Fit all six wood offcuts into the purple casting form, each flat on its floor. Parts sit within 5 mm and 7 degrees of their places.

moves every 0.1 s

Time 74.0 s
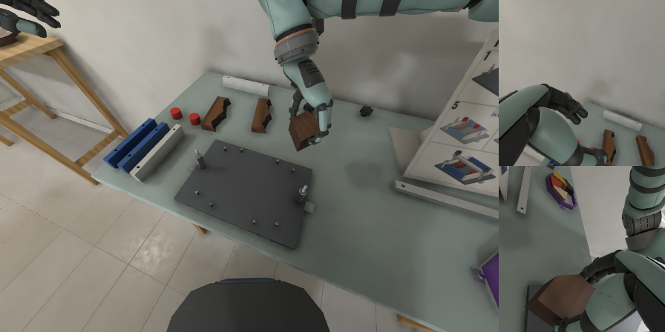C555 R530559312501600501547501412054t513506605i518572605m503573605e574505289 L440519314576557529536500407046t513490604i517432605m503431605e373524225

R463492456499524501500
R463492456499524501500
R463494456499525501500
R463495456499525502500e498522511
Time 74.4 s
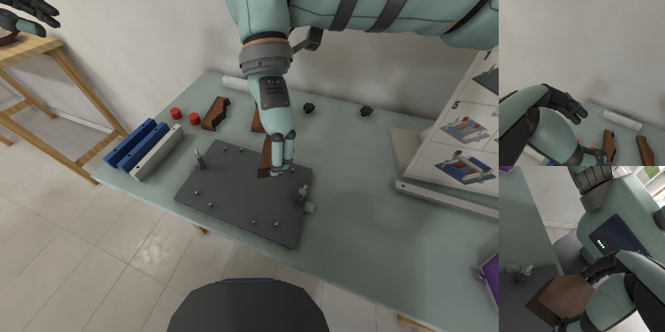C555 R511556291501600502508502400054t513506605i518572605m503573605e575513293 L440519314576557529536500407046t513490604i517432605m503431605e373524225

R464496457499525502500e496518508
R465498458498526501500
R465501458498526501500
R465503459499527502500
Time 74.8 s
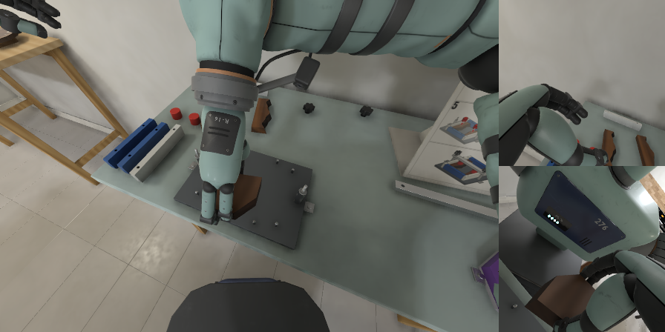C555 R497556276501600501475501403054t513506605i518572605m503573605e571517295 L440519314576557529536500407046t513490604i517432605m503431605e373524225

R470506464499526502500
R478509472499523502500
R486510481499518502500
R493509490499512501500
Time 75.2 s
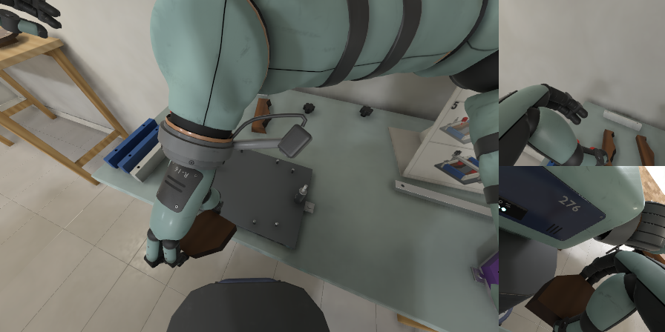C555 R486561263500600501442501418054t513506605i518572605m503573605e569517296 L440519314576557529536500407046t513490604i517432605m503431605e373524226

R498507496499507501500t500518499
R500502498
hold
hold
hold
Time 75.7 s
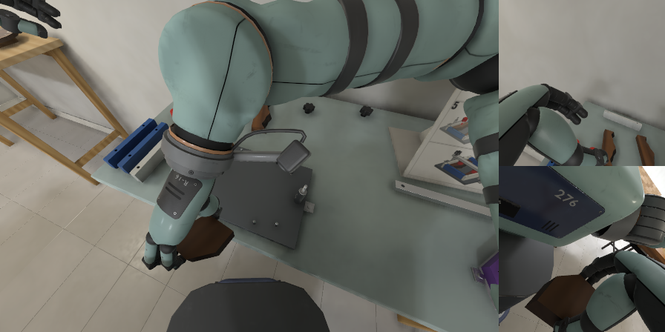C555 R485562263500600500439500421054t512506605i518572605m503573605e569518296 L440519314576557529536500407046t513490604i517432605m503431605e373524226

B500499498
R501499499 B501497493
B501495485
B501492476
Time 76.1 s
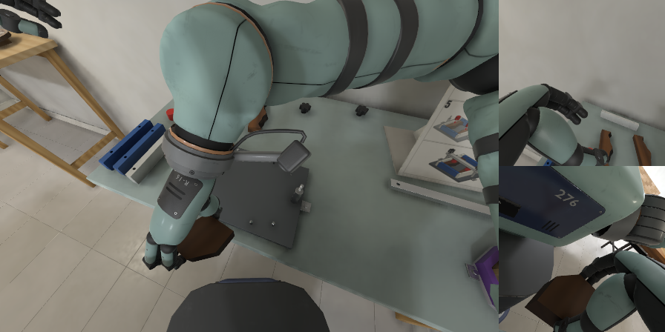C555 R486563263500600500439500421054t512506605i518572605m503573605e570518296 L441519314577557530536500407046t513490604i517432605m503431605e373524226

B502489468
B503486461
R502498499500501500500 B503483454
B503481447
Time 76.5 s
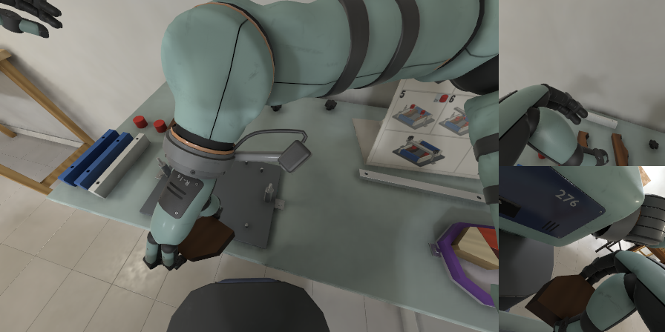C555 R486562263500600500438500421054t512506605i518572605m503573605e570518296 L441519314577557529536500407046t513490604i517432605m503431605e373524226

B503479441
B503477436
B504475432
B504473427
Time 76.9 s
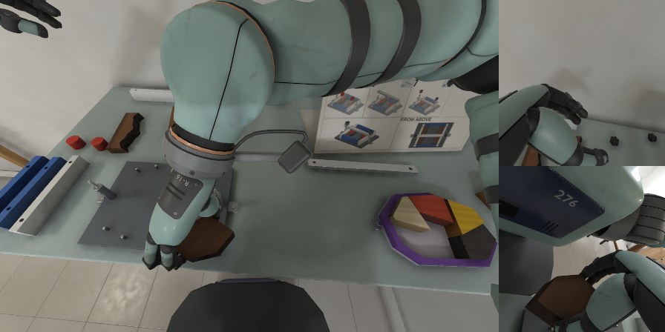C555 R486562263500600500438500421054t512506605i518572605m503573605e574518294 L441519314576557529536500407046t513490604i517432605m503431605e375524230

B504472424
B504472421
B504471420
B503471419
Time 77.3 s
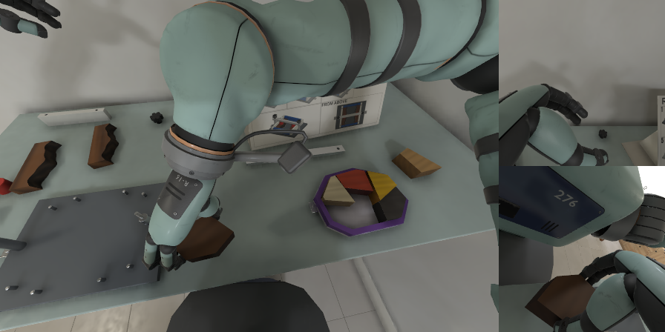C555 R486562263500600500438500421054t512506605i518572605m503573605e569518295 L440519314576557529536500407046t513490604i517432605m503431605e373524225

B503471419
B504471420
B504472422
B504473425
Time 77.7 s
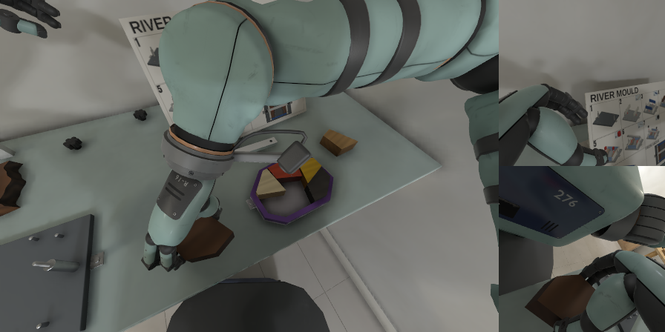C555 R485562263500600500438500421054t512506605i518572605m503573605e569518296 L440519314576557529536500407046t513490604i517432605m503431605e373524225

B504474429
B503476432
B503478437
B503479443
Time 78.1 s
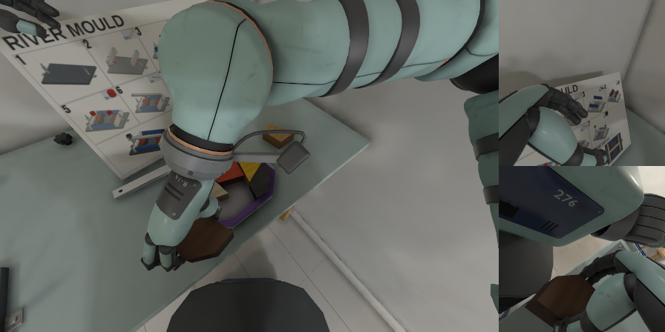C555 R485562263500600500438499421054t512506605i518572605m503573605e572518294 L440519314576557529536500407046t513490604i517432605m503431605e374524228

B503481449
B503484455
B502487463
B502490471
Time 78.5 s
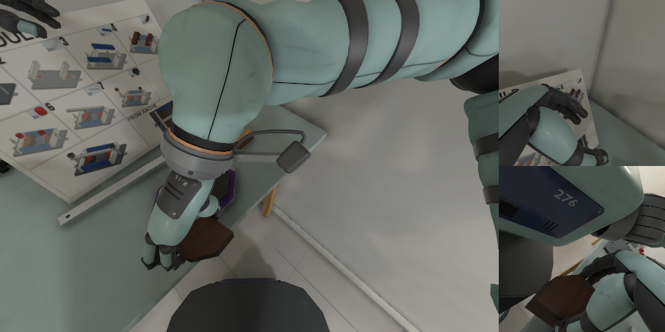C555 R485562263499600500438499421054t512506605i518572605m503573605e568518295 L440519314576558529536500407046t513490604i517432605m503431605e372524225

B501492478
B501495486
B500498494
R500499499
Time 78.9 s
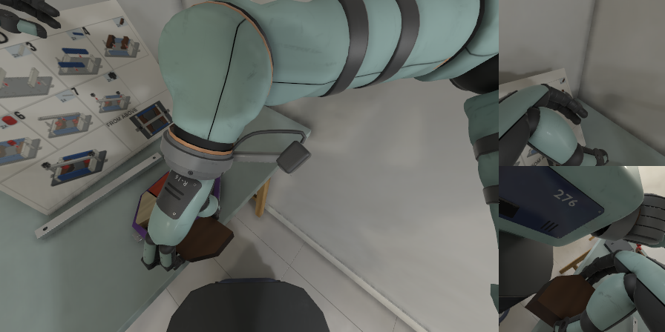C555 R485562263499600500438500421054t512506605i518572605m503573605e569518296 L440519314576557529536500407046t513490604i517432605m503431605e372524225

hold
hold
hold
hold
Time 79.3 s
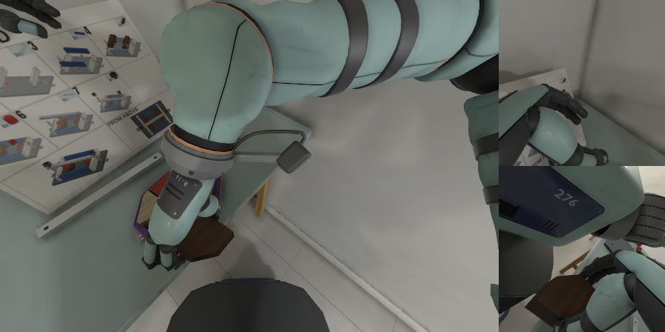C555 R485562263500600500438500421054t512506605i518572605m503573605e569518296 L440519314576557529536500407046t513490604i517432605m503431605e373524226

R493501503
R482505508
R470510514
R461515518500501500500
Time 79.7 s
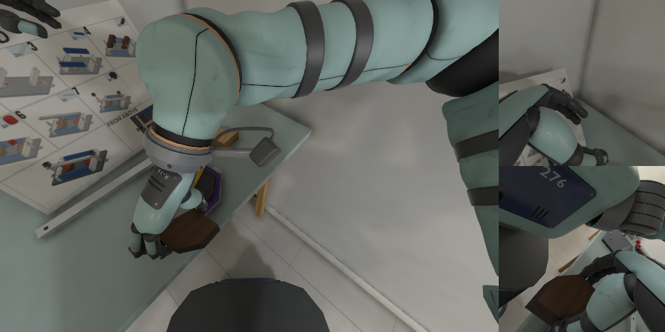C555 R480565266500600500438500421054t512506605i518572605m503573605e561520297 L440519314576557530536500407046t513490604i517432605m503431605e372524226

R459518519
R463519517
R476518511501501501500
R489514505
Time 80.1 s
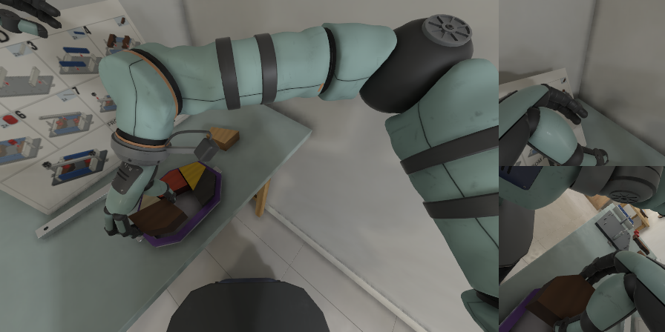C555 R462574274501600499438500422054t512506605i518572605m503573605e547526297 L440519314576557530536500407046t513490604i517432605m503431605e373524225

R497507501
hold
R501499499
Rt502518499i499489500m501494500
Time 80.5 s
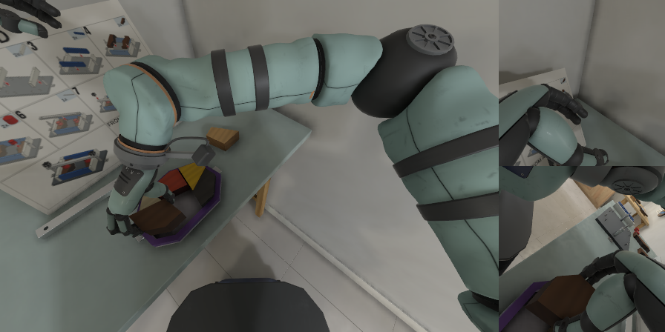C555 R461577275500600500437500422054t512506605i518572605m503573605e546527298 L440519314576557529536500407046t513490604i517432605m503431605e373524226

hold
R501500498501499500500
R502502497501498500500
R502503497
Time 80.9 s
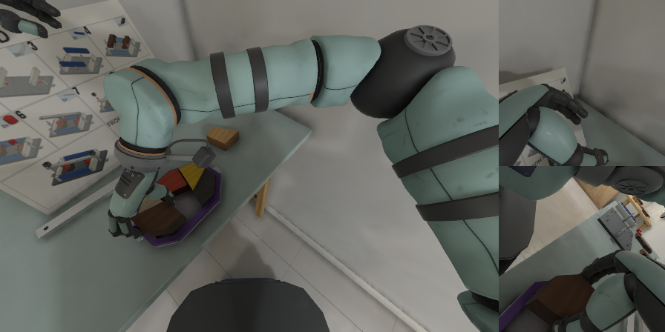C555 R461578274500600501439500421054t513506605i517573606m504573605e546527298 L440519314576557529536500407046t513490604i517432605m503431605e373524226

R501503498
R501504498
R501505499
R500506501
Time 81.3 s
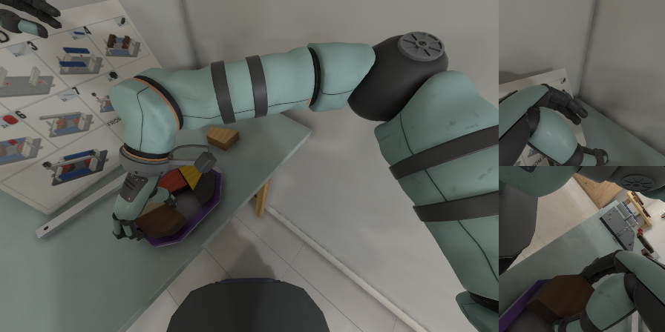C555 R461580274500600501439500421054t513506605i517573606m504573605e545529298 L440519314576557529536500407046t513490604i517432605m503431605e373524226

R499506502
R500505501
R501504500
R501504498
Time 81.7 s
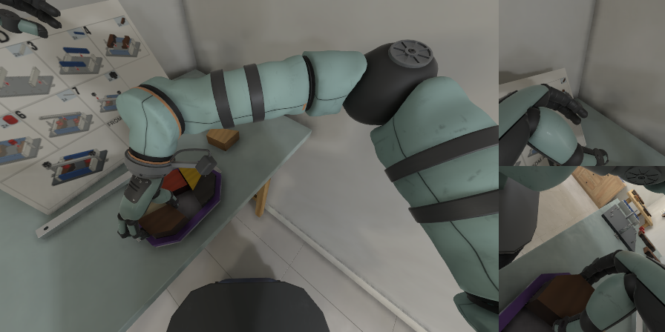C555 R460583275500600501439500421054t513506605i517573606m504573605e545530298 L440519314576557529536500407046t513490604i517432605m503431605e373524226

R500504497
R500504498
R501503498500501500500t500518498i500488499m500494499
R501501498
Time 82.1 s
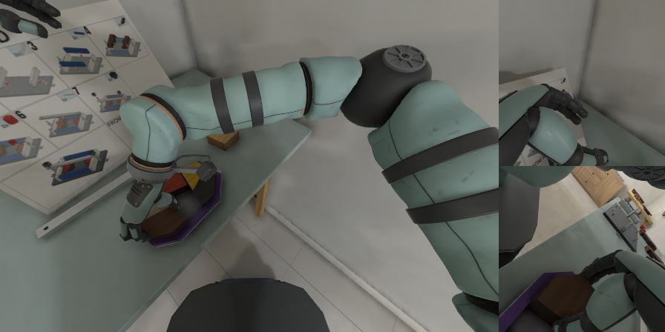C555 R460585274500600500438500421054t513506605i517572606m504573605e545532298 L440519314576557529536500407046t513490604i517432605m503431605e373524226

hold
R501499499
hold
Rt500514499i499492500m500496500 Lt500503500i500497500m500497500
Rt500505500i500497500m500499500 Lt500508500i500491500m500492500
Rt500499500i500501500m500501500 Lt500514500i500486500m500487500
